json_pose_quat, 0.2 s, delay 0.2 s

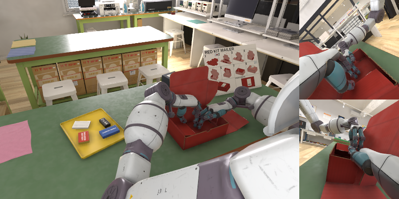R 627 -170 -1, -14 52 -84, 39 81 44, 0, tips 71 128 91, 30 112 155, 6 123 157. L 658 -67 90, 10 -32 -94, 11 95 -31, 42, tips 21 -28 153, 30 -90 154, 6 -91 154. Base. Camera 54 486 685, 75 -41 -53, -48 -88 -1
{"right": {"position": [0.627, -0.170, -0.001], "rotation": [0.120, -0.175, -0.943, -0.256], "gripper": 0.000, "thumb": [0.071, 0.128, 0.091], "index": [0.030, 0.112, 0.155], "middle": [0.006, 0.123, 0.157]}, "left": {"position": [0.658, -0.067, 0.090], "rotation": [0.060, 0.044, 0.985, -0.158], "gripper": 0.042, "thumb": [0.021, -0.028, 0.153], "index": [0.030, -0.090, 0.154], "middle": [0.006, -0.091, 0.154]}, "base": [0.000, 0.000, 0.000]}

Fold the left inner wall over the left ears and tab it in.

{"right": {"position": [0.625, -0.170, -0.006], "rotation": [0.122, -0.177, -0.941, -0.262], "thumb": [0.072, 0.128, 0.092], "middle": [0.005, 0.121, 0.158]}, "left": {"position": [0.660, -0.030, 0.141], "rotation": [0.056, 0.048, 0.976, -0.207], "gripper": 0.065, "thumb": [0.022, -0.013, 0.153], "index": [0.030, -0.099, 0.154], "middle": [0.006, -0.099, 0.154]}}
